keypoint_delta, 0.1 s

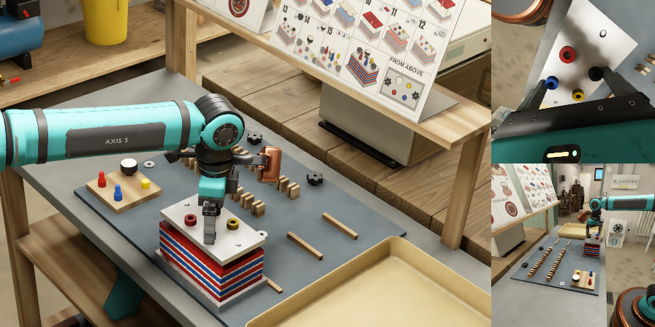R -14 995 1259, 0 100 0, 9 0 100, 104. Base. Camera 1146, 3 56 83, 100 -5 0

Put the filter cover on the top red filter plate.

R500506499501500511499500491 B500500500
